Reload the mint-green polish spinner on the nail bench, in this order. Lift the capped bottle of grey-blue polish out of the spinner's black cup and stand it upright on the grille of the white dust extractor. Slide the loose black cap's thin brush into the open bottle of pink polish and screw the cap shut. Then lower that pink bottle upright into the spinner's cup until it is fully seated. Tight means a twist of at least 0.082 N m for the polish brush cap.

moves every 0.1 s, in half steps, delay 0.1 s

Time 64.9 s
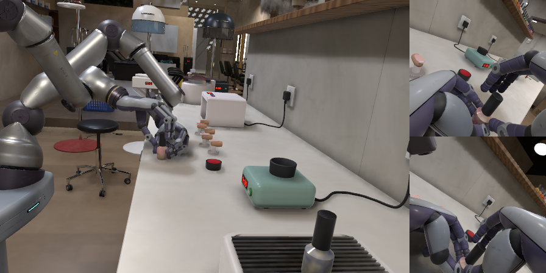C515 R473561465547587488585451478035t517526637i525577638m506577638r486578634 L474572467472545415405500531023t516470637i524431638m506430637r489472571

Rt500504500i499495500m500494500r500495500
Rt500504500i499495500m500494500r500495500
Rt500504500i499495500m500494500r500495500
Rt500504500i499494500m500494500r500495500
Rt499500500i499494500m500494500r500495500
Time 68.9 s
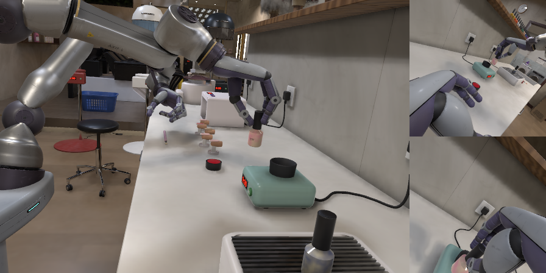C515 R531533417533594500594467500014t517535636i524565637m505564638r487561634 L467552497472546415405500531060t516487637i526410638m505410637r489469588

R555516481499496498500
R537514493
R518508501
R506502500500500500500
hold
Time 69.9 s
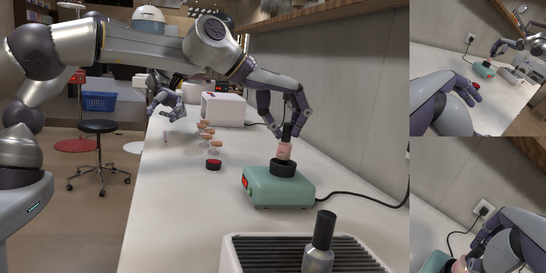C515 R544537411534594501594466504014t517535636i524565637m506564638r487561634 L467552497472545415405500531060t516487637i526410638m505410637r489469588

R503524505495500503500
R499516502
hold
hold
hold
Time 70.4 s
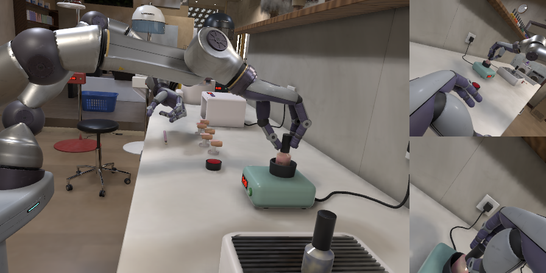C515 R545543412532595498595468505014t517535636i524565637m506564638r487561634 L467552497472545415405500531060t516487637i526410638m506410637r489469588

hold
R500504500
R500510500
R500512500
R500510500
R500510500
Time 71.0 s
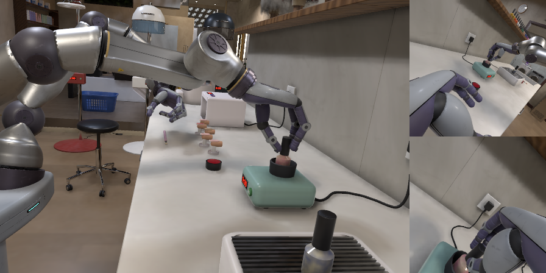C515 R545544412533595498594468505014t517535636i524565637m505564638r487561634 L467552497472545415405500531060t516487637i526410638m506410637r489469588

R501514498
R501498498
hold
hold
hold
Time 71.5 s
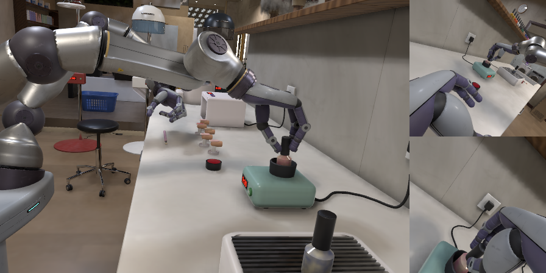C515 R545545412532595498595468505013t517535636i524565637m506564637r487561634 L467552497472545415405500531060t516487637i526410638m506410637r489469588

hold
hold
R502500501t500505499i500497499m500498499
R502502501t500501500i500501500m500500499
R500502500t500499500m500501500r500501500
R498498499t500499500i500502500m500502500r500502500
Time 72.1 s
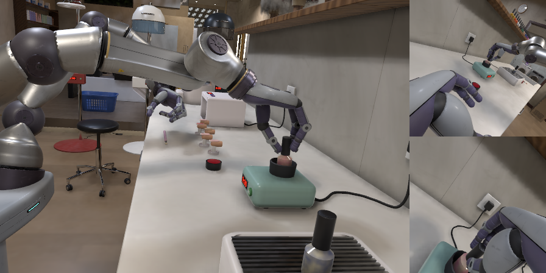C515 R545545412532595498595468505015t517534636i524567638m505565637r487561634 L467552497472545415405500531060t516487637i526410638m505410637r489469588

R500484500t500498500i500502500m500502500r500503500
R498466499t500497500i500503500m500503500r500504500
R494446500t500492500i501508500m500511500r499512500
R485434500t500487500i501513500m500515500r498517500
R463430501t500485500i501516500m500517500r498520500
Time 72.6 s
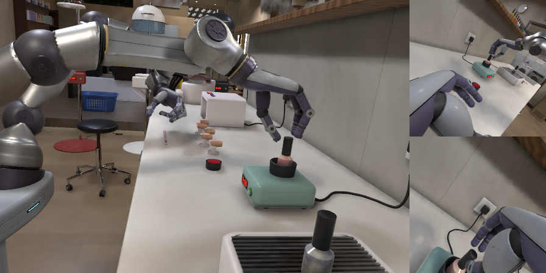C515 R543534412533595498594468505034t517526637i525576638m505577638r486574634 L467552497472545415405500531060t516487637i526410638m505410637r489469588

R439434496t500490500r499512500
R420444496r499507500
R408458495
R408468495
R419474495
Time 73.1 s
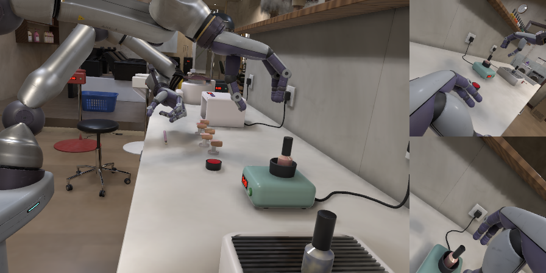C515 R525521411533594498594467505055t517516637i526587638m505588638r485587634 L467552497472545415405500531060t516487637i526410638m505410637r489469588

R439482496
R459488499
R480496499
R492500500
hold
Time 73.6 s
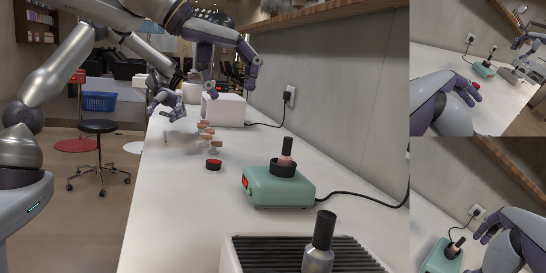C515 R512517410533594498594467505055t517516637i526587638m506588638r485588634 L467552497472545415405500531060t516487637i526410638m506410637r489469588

hold
hold
hold
hold
hold
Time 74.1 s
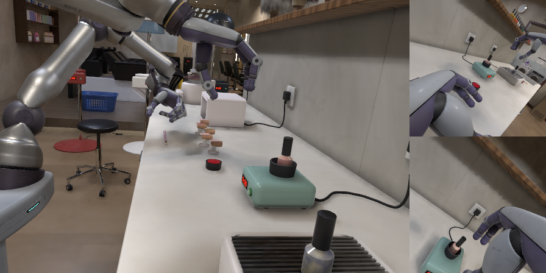C515 R512517410532595498595468505055t517516637i526587638m505588638r485588634 L467552497472545415405500531060t516487637i526410638m505410637r489469588

hold
hold
hold
hold
hold
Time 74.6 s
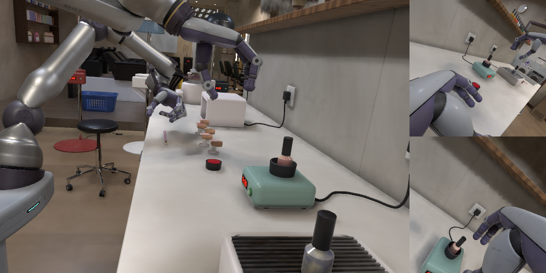C515 R512517410532595498595468505055t517516637i526587638m506588638r485588634 L467552497472545415405500531060t516487637i526410638m506410637r489469588

done
